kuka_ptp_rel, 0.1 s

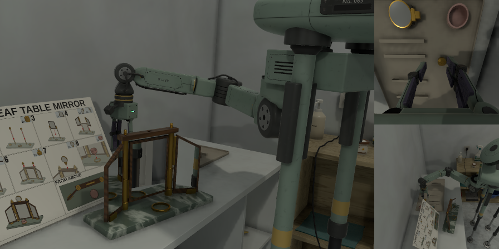R joints 28 93 -82 90 -86 98 -44, 752 164 83, -2 2 -100, 96 28 -2, 46. Torso joints 617. Base. Camera -332 839 428, 73 -65 -21, -66 -75 5

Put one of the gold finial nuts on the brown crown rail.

PTP_REL {A1 -0.19, A2 -0.11, A3 -0.38, A4 -0.69, A5 -0.45, A6 -0.32, A7 -0.65}
